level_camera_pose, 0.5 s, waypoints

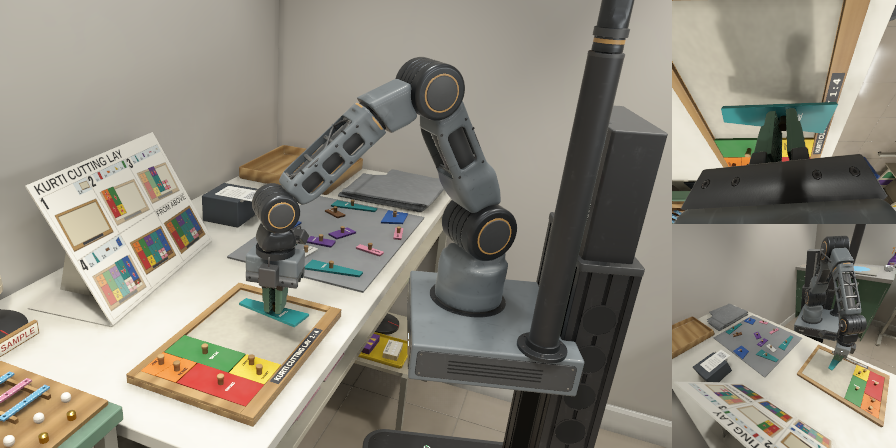R -83 573 966, 1 100 1, 98 0 -22, 10. Base. Camera 651, 2 39 92, 100 -5 0
R479643491501600501598500478010 B500500500

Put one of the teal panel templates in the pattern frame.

R473647476501600500600499494000
